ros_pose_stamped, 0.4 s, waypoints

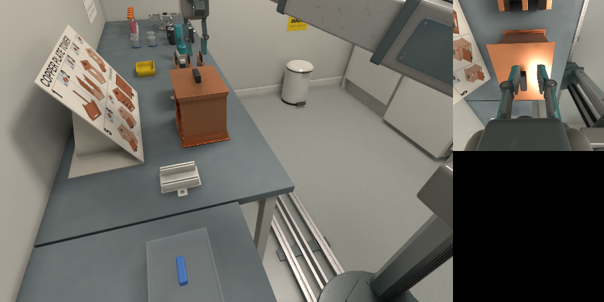R 465 -657 234, 1 0 -100, -100 -1 -1, 29. Base. Camera 583 58 480, -21 -72 -66, -96 28 0
pose: {position: {x: 0.4654, y: -0.6568, z: 0.2341}, orientation: {x: -0.709, y: 0.705, z: -0.001, w: 0.003}}
gripper: {position: 0.0288}
base: {forward: 0.0000, left: 0.0000, turn_left: 0.000}

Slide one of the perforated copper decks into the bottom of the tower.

pose: {position: {x: 0.4283, y: -0.8021, z: 0.2035}, orientation: {x: -0.706, y: 0.708, z: -0.008, w: 0.009}}
base: {forward: 0.0000, left: -0.0002, turn_left: 0.000}
